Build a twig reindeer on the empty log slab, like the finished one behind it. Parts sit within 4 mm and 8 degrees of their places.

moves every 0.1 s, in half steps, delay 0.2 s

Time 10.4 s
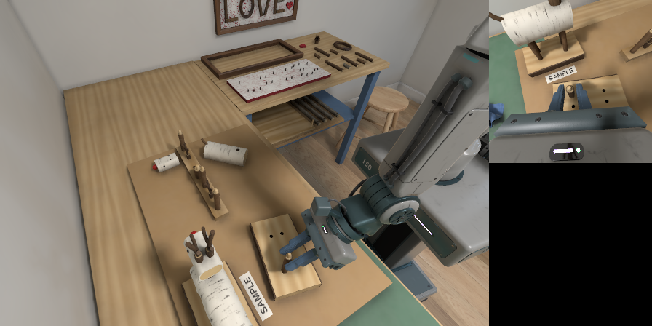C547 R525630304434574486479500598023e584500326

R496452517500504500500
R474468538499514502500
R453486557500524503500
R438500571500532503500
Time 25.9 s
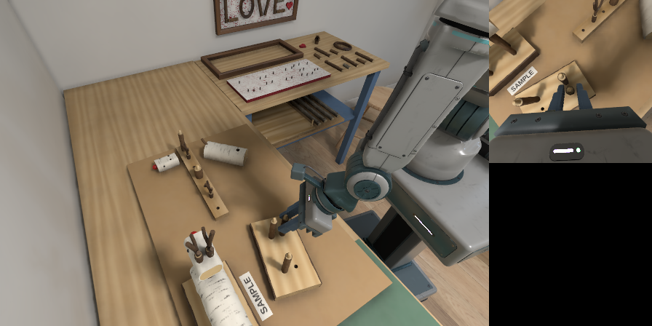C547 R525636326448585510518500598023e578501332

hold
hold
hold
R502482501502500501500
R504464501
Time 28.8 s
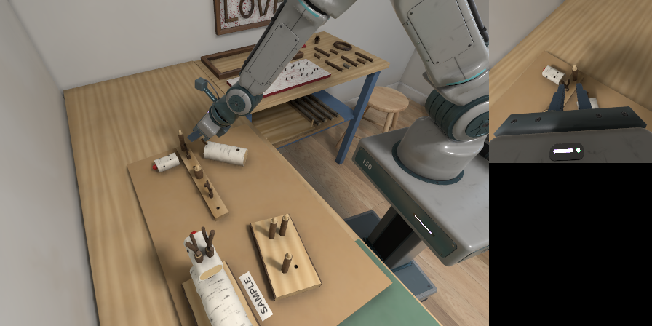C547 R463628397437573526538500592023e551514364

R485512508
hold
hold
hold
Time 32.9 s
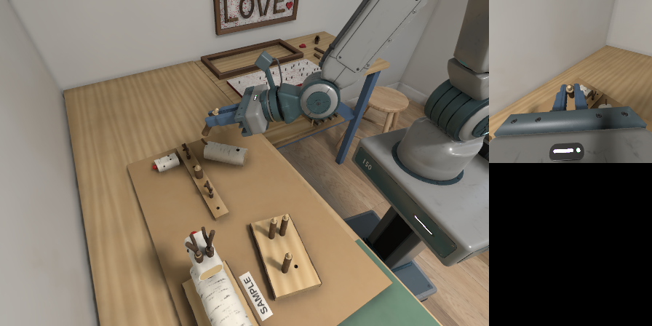C547 R487588358409537517518499598013e588491354

R569540414499488486500
R569546417498488483500
R568552418497490479500
R568556418496492476500
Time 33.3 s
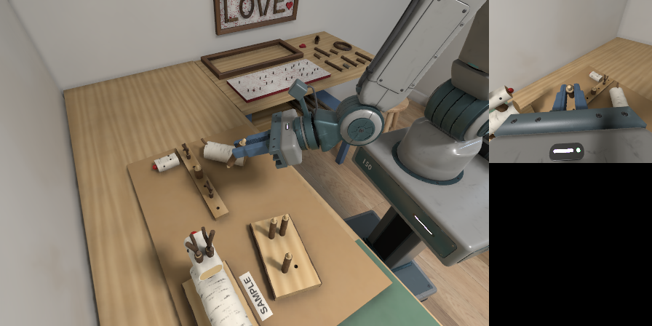C547 R502595340411544510511499599013e591491349

R566562420498492475500
R564566423499490473500
R561570426499490473500
R560574430499492473500
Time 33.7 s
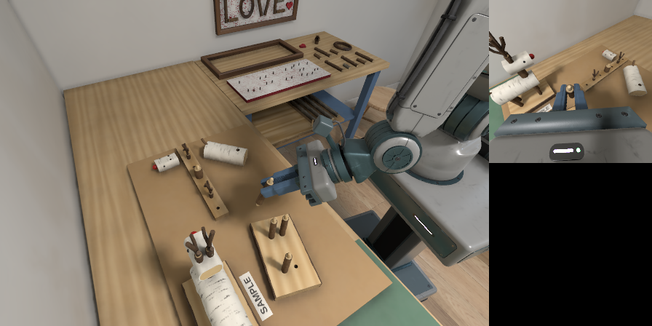C547 R516607323419558504505500600013e590492342

R555576437499494476500
R545572449501494480500
R531558466500496487500
R518540481
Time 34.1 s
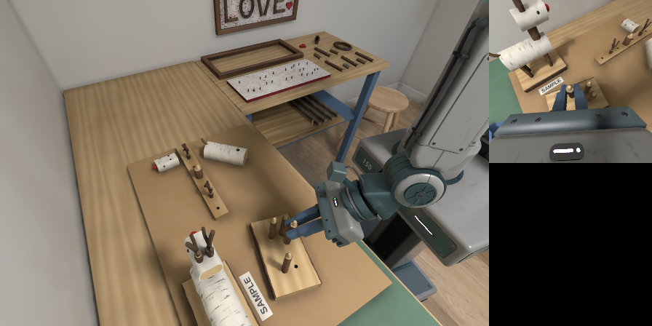C547 R528623309430571500500500600013e584498332

R506520492
hold
R500500500
hold
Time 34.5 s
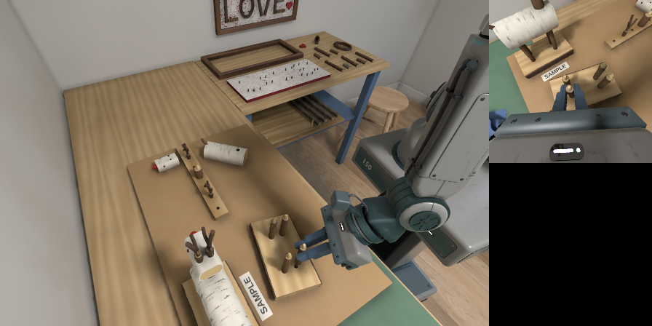C547 R531630306433574499498500600013e580501328

hold
R497502500
R497504500497500500500
R498508499
R500508500
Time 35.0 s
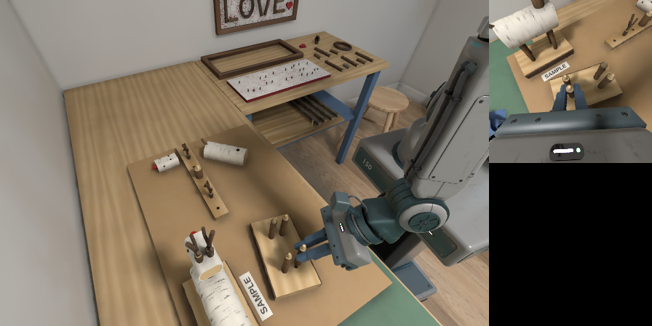C547 R531631306433574498498501600013e580502328

R500510500
R502510501
R502512501
R500512500
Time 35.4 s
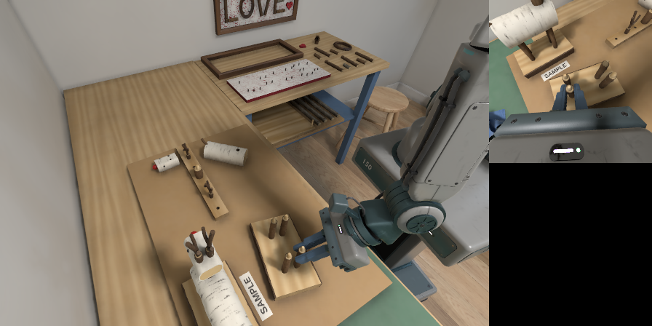C547 R531633306433574498498501600013e578503327

R500512500
R500510500
R500506500
R500504500
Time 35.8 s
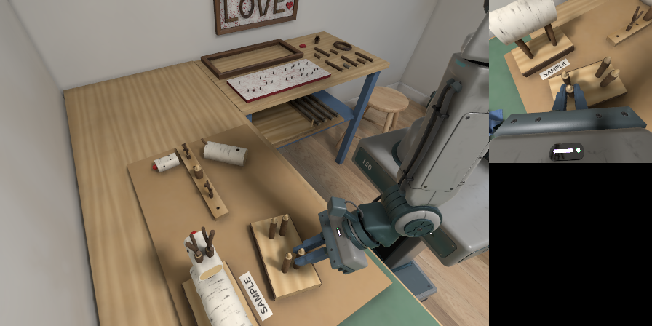C547 R531635306433574498498501600013e576505325

hold
hold
R500502500500500500510
R500502500500500500509
hold
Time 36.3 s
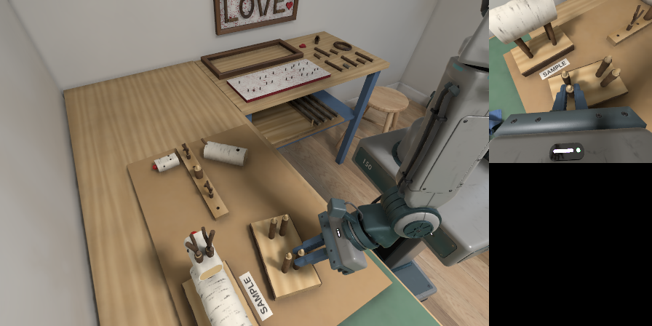C547 R531635306432574498498501600018e576505325

hold
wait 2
R506484502500500500540
R512466502501500498540
R519452503500500500538
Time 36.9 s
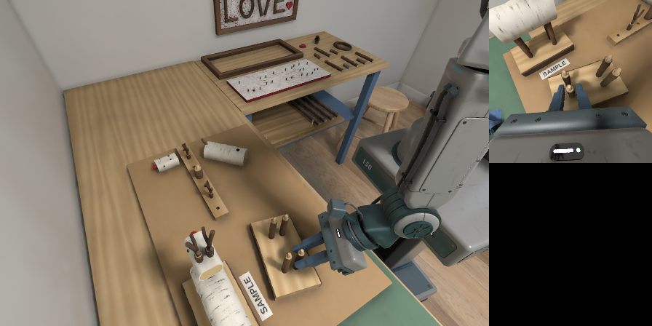C547 R531635306432574498498501600022e576505325

R519448503
R511454506
R497460513
R474474531500502500500
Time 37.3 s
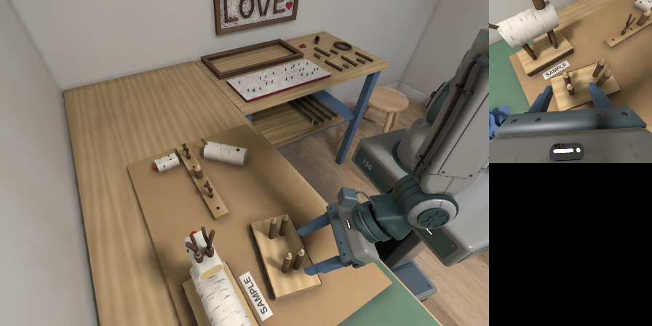C547 R534625306432574498498501600072e586497332

R452484549500504500500
R434492567500508503500
R428498578501508506500
R429504586501510506500
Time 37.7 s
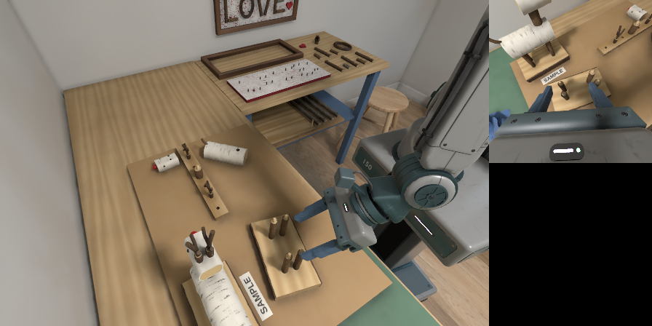C547 R528621313432574499500501600072e587494338

R432506589501510506500
R436508593501510506500e456512541
R441510596502510504500e454514543
R445510600501510506500
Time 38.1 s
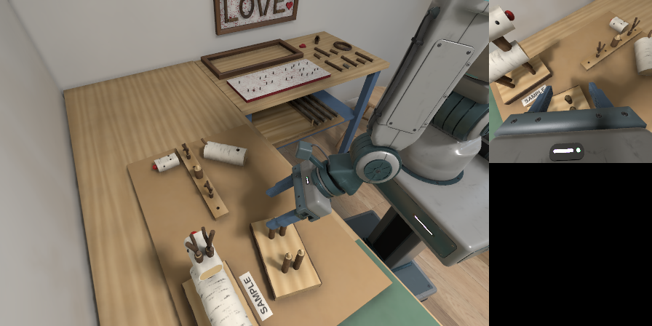C547 R513621331430571504507501600072e578497345

R451510600501512506500
R457514602501512506500
R462514606502510504500
R467516608502510507500
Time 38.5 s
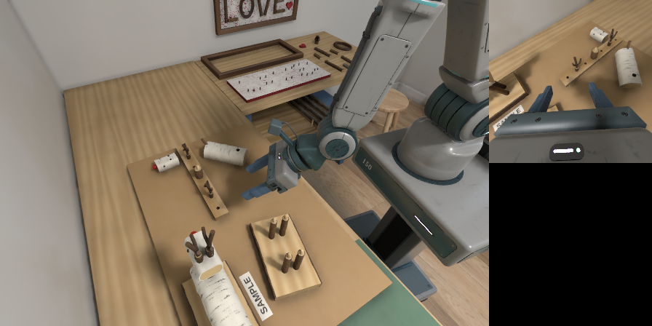C547 R502624352428568510515500599072e570500354

R473516608502510507500
R479520607502510504500
R482522607502508504500
R487528601502508504500
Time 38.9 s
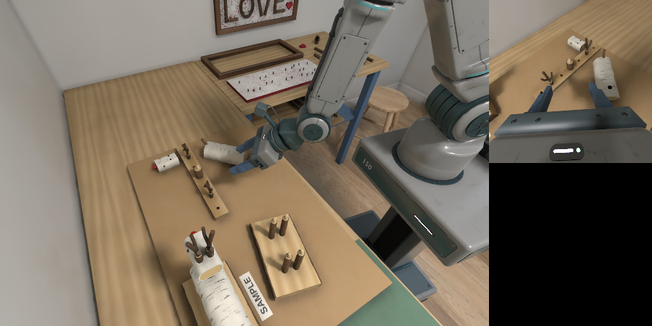C547 R496627374426565516521500598072e563504365

R488530586
R490530559
R492526535
R497516513500502500500
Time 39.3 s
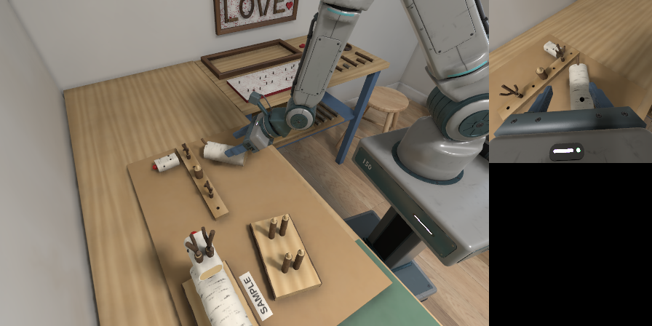C547 R493634394426564520526500597072e556510376

hold
R500500500
R500500500
R498502499
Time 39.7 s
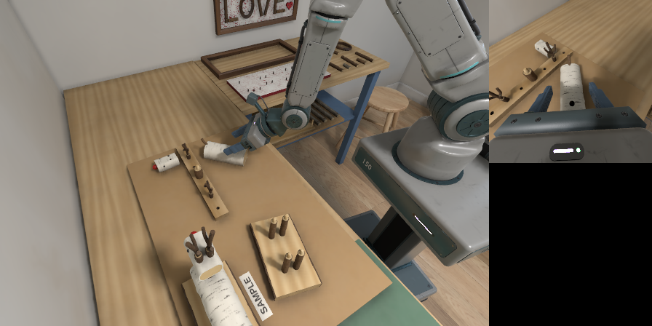C547 R492636396426564520526500596072e555512377

R496510499
R490522502
R488532505
R485538506
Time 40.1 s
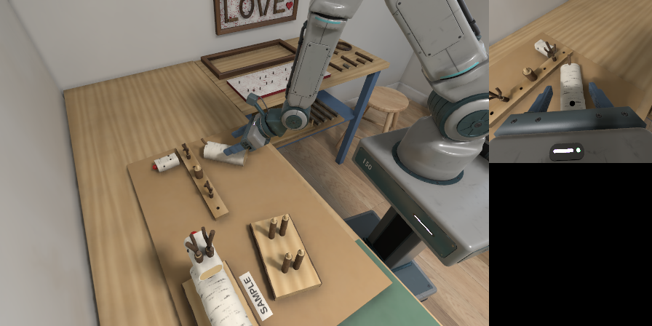C547 R492637396426564520526500596072e553514377

R483540504
R483540504e472538515
R487532503
R492520504
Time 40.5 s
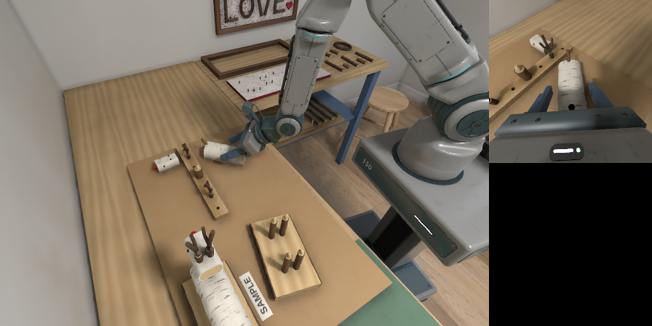C547 R488645397426564520526500596072e547521379

R496510502
hold
hold
hold
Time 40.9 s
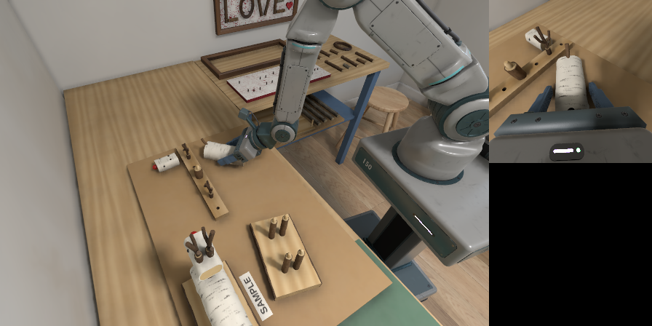C547 R487649398426564520526500596072e545524380

R501500498500500500460
R501500498500500500460
R500500500500500500460
R500500500500500500490
R500500500500500500490
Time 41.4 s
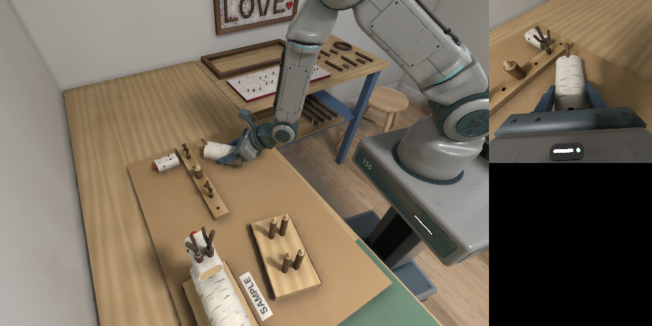C547 R487649398426564520526500596055e545524380

R500500500500500500490
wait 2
R500484500
R501466496500496500500
R508442478502484501500
R517432457500468500500
R524432434500452500500
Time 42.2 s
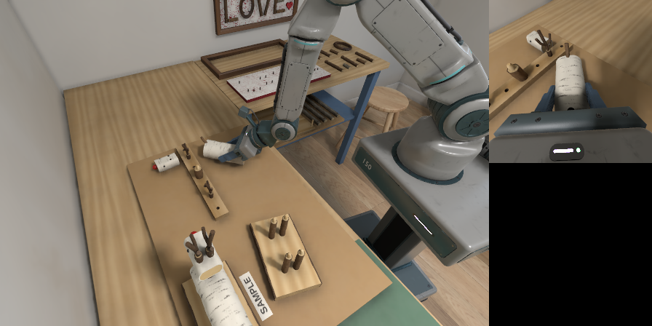C547 R487645397425564519524500597056e549519380

R531442419500440500500
R534454412500434500500
R534462412500434500500
R535470414498434499500
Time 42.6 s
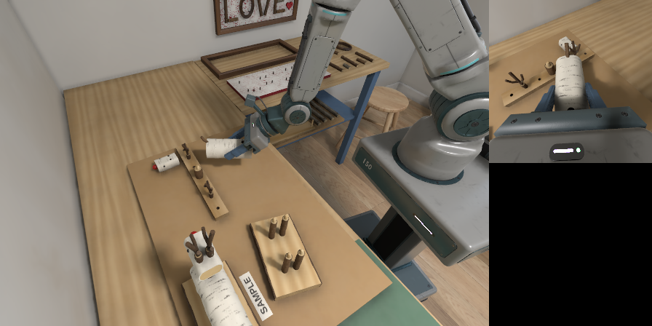C547 R493631381424564488484499599056e561508384

R536474416500434497500
R536476418500434497500
R538476420500434500500
R539478418500434500500
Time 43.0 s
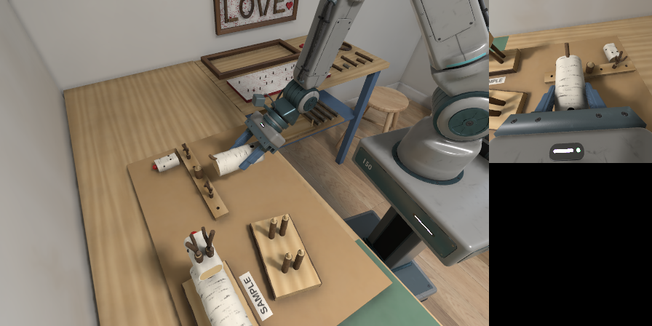C547 R501625363438565456441500581056e568504388

R541480419498434499500
R541482419498434499500
R542482421498436499500
R545482418498436499500
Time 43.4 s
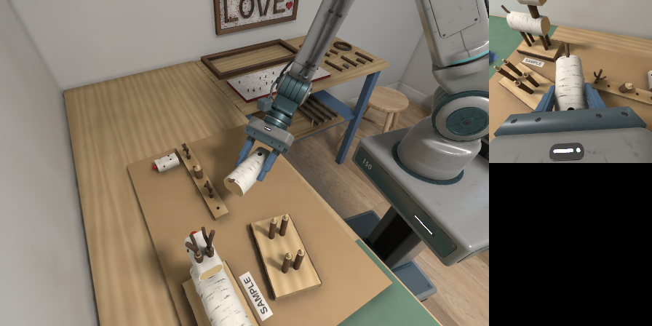C547 R509621347465565433411500546056e569503388

R546482416498436499500
R549486413498434499500
R550488412498436499500
R547496415498446499500
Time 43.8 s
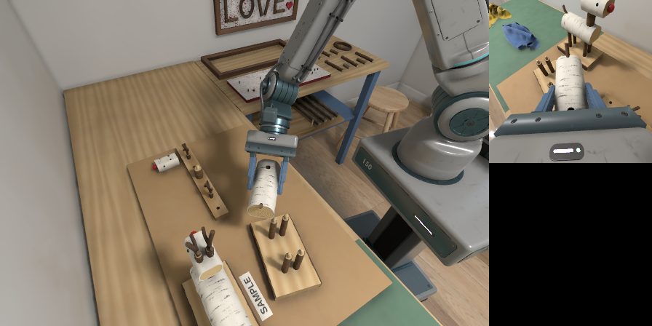C547 R517618332494565424400501508056e565504381

R540504424499460502500
R528514448499478502500
R514520470
R506514489
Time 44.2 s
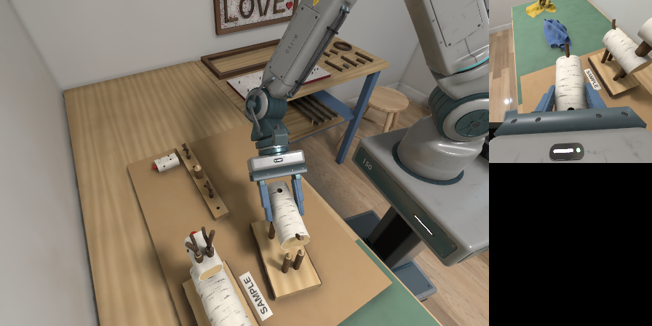C547 R527619315522564427404501472056e560506373

hold
R500500500500500500500
hold
R499500502
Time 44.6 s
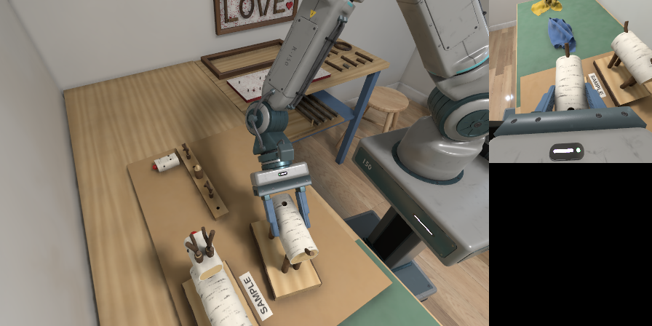C547 R528620313522564427404501472056e559508373

R499500502
R496504502498500499500
R497506500
R499508502
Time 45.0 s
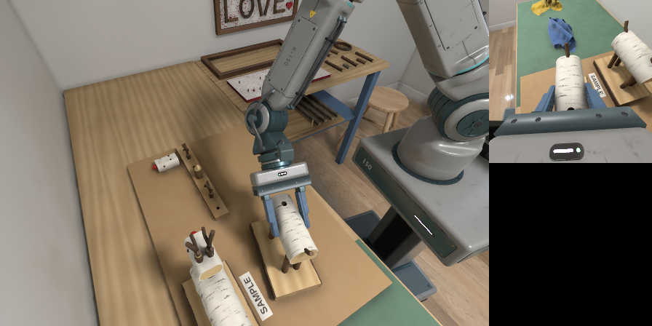C547 R527621313522564427404501472056e558508373

R502508501
R500510500
R500512500
R500512500
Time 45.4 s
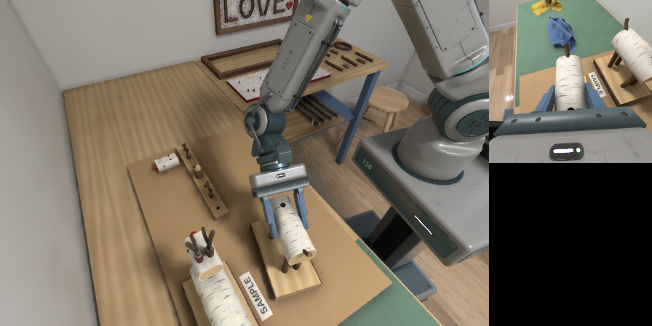C547 R527623313522564426404501472056e557510373

R500512500
R500510500
R500506500
R502504501
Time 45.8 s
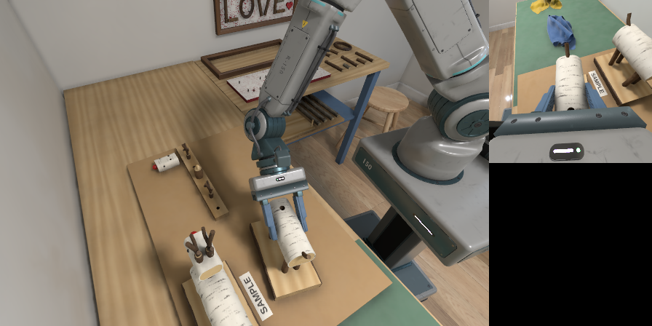C547 R527625313522564426404501472056e555511373

hold
hold
R500504500498500499516
hold
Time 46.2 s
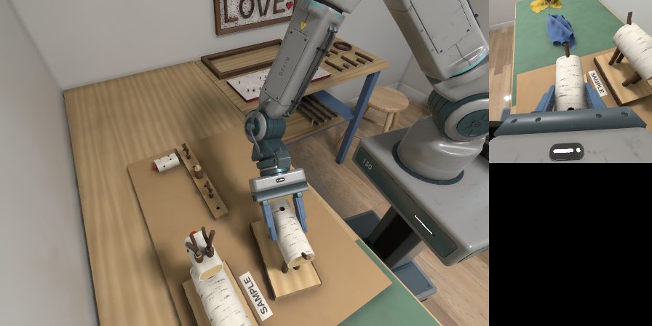C547 R527626313522564426404500472056e555511374

hold
R501500498501500498500
hold
hold
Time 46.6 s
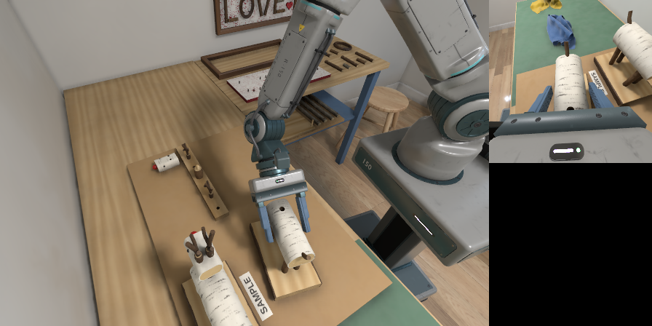C547 R527626313523563426404501472072e554512374

hold
R495488512
R492474525500500503500
R488464537
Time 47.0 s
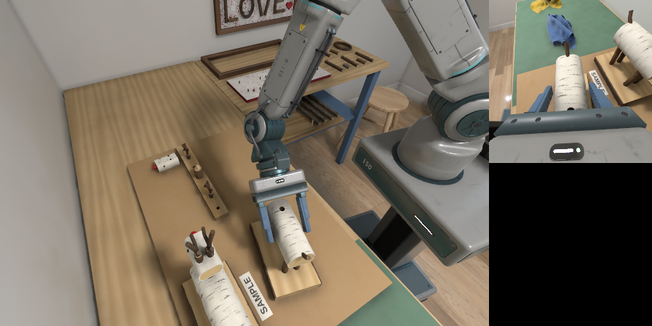C547 R527625314523563426404501472072e555511374

R488462542
R486460545
R485458550500502500500e526482519
R481462554500510500500e528484523
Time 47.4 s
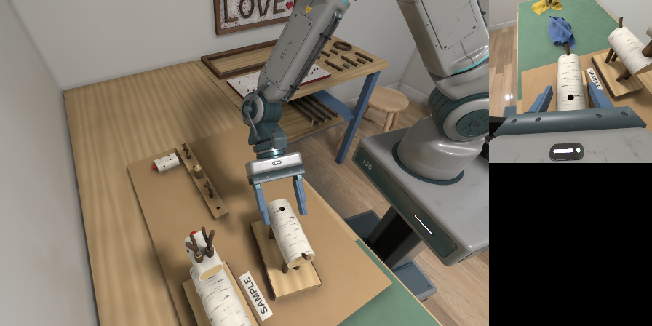C547 R524618322522564426404500472072e560507376

R475470562500520500500e528484526
R467484568500538500500
R460498571500556500500
R458510569500564500500
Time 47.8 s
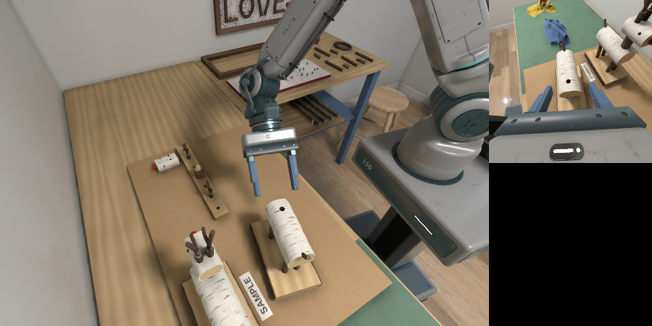C547 R519611335511564424401500486072e566503381

R458516566500566500500
R457520561500566500500
R457520558500568500500
R457522555500568500500
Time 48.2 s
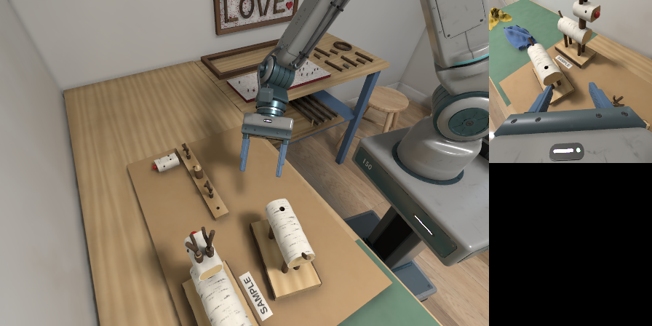C547 R510614348476564427405500532072e571501386

R457524552500566500500
R455528551501566498500
R452530549503566500500
R450534544502568501500
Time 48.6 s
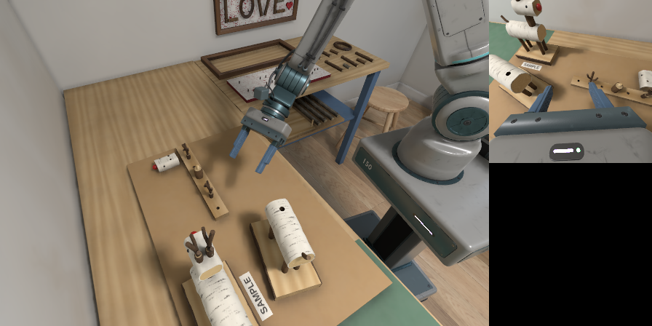C547 R501619359445564446430501572072e571502388

R447538542500568500500
R444540539500568500500
R441542534502566501500
R437546529502560501500
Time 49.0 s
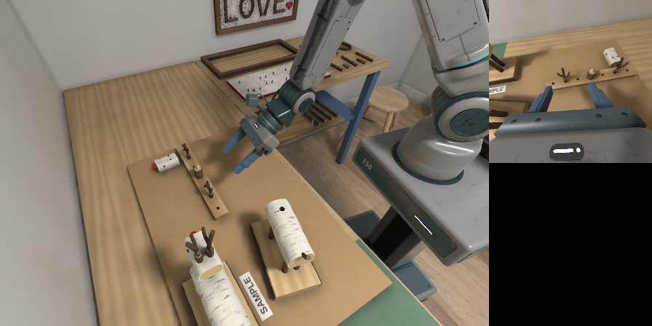C547 R491627368427565477471501596072e563505381

R440548523502550501500
R449540515502532501500
R462528505500514503500
R479512501
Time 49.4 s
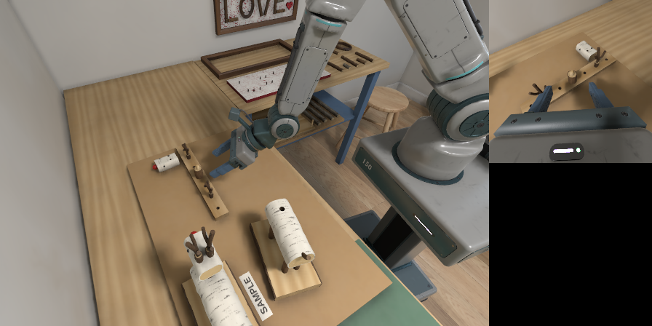C547 R479637373424565504505499600072e552514369

hold
hold
R500500500
R499500502500500500461
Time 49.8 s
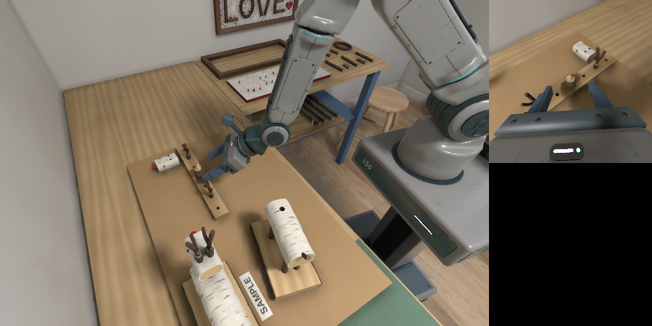C547 R477638373423564505506500600072e550516368

hold
hold
hold
R498502499
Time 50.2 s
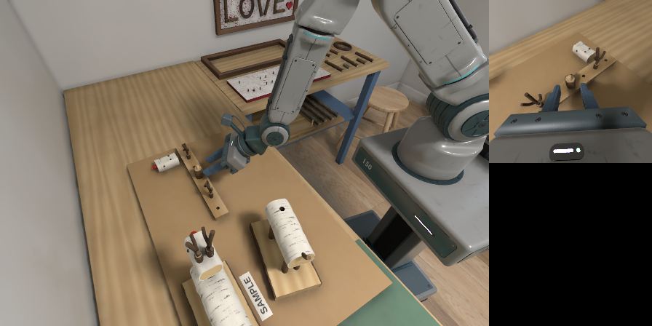C547 R477638373423564505506500600033e549516369

R490508500
R479518501
R469526503
R466530503
